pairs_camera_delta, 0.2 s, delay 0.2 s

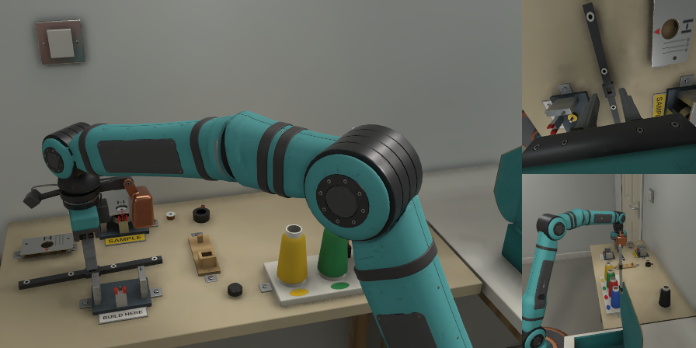R -326 157 1174, 0 88 47, -33 -44 84, 36. Camera 734, 1 -88 -47

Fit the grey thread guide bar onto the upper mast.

position x=+0 y=+18 z=+10
